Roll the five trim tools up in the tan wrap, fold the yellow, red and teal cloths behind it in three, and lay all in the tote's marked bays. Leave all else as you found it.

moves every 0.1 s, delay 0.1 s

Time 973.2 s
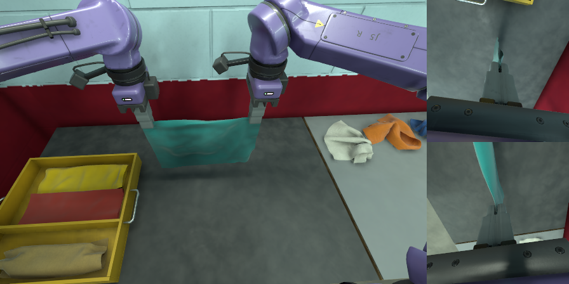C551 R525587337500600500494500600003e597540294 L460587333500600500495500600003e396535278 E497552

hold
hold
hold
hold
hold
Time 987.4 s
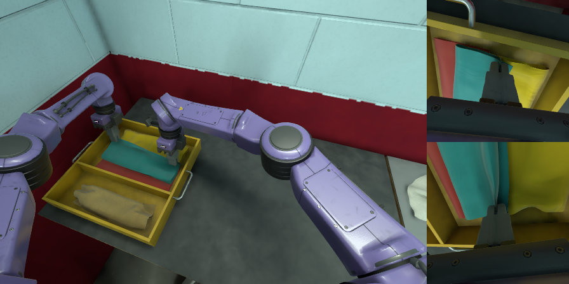C551 R465648344494598482532519593003e535578307 L405648371494598481532519593003e409577299 E497552

R503501507 L501501501500500500507
R503501507500500500513 L501500503500500500507
R503499508501500500500 L502499505501500500500
R503498507502500500510 L503498506502500500517
R503497506503500499500 L503497507503500499500
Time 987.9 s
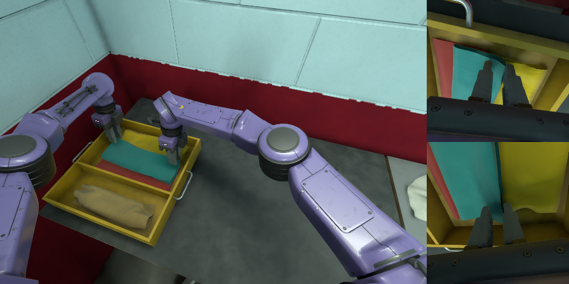C551 R465649347494598482532519593030e534579306 L405649372494598482531519593030e411578299 E497552

R502495505503500499503 L503496506503500499503
R502491504504500499500 L502491504504500499500
R501485502504500498503 L501486502504500499503
R502479501505500498500 L500479501505500498500
R503474499505500498512 L500474499505500498512e475486488
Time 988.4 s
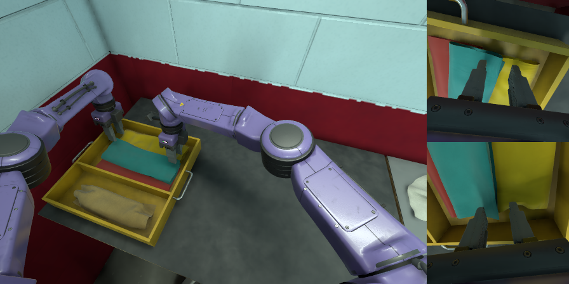C551 R466646349495599487532514594036e535577307 L406646373495599486532514594036e409576299 E497552

R507470495505500498500 L499470495505500498500e472483484
R513468489505500498512 L498468490505500498512
R521466480505500498500 L496465481505500498500
R528464470504500499511 L494464473505500498511
R535462462504500499500 L493463466504500498500
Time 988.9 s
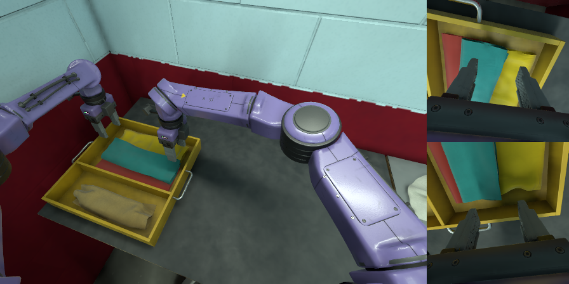C551 R471634345498600494532506594070e543568309 L405634370497600494532507594070e398569292 E497552

R538462457504500499512 L492463462504500498512
R539465456503500498500 L491466462503500498500
R537470458502500498512 L492470464503500498512
R530476465 L493477471e477496470
R523483474501500499500 L495483478
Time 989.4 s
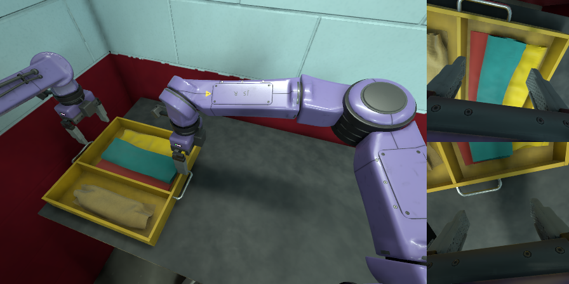C551 R484620330499600499532501595094e564556310 L402620357500600500532500595094e383561277 E497552

R514490485 L497490487
hold
hold
L500500499500500500500
hold
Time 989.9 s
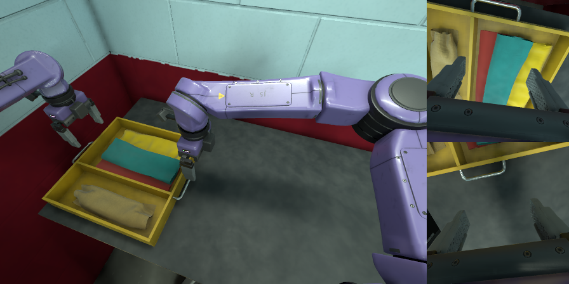C551 R489617325500600500532500595094e571553309 L401617352500600500532500595094e379561271 E497552

hold
R500500499
hold
hold
hold
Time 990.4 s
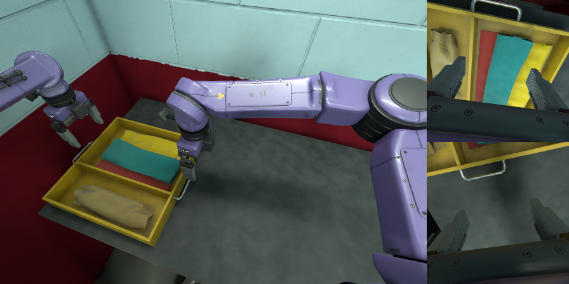C551 R489617325500600500532500595094e571553309 L401617352500600500532500595094e378561271 E497552

hold
hold
hold
hold
hold
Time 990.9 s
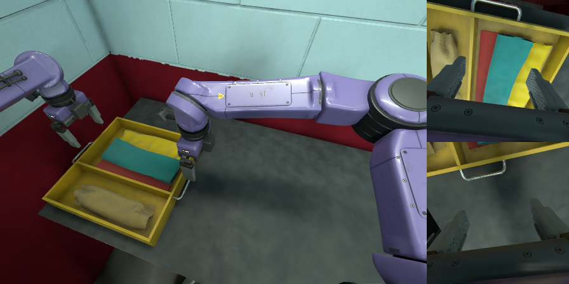C551 R489617325500600500532500595094e571553309 L401617352500600500532500595094e378561271 E497552

done
